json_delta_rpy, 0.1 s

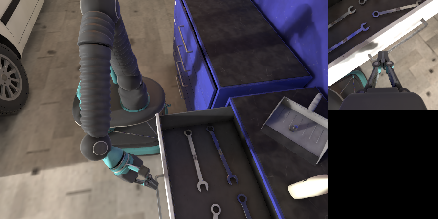R 173 -517 642, 60 -31 -74, -46 -89 0, 0. Camera 215 -639 1272, 1 55 -84, 100 -5 -2

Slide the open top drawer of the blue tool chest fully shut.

{"arm": {"position": {"x": 0.3, "y": 0.3, "z": -0.2}}}
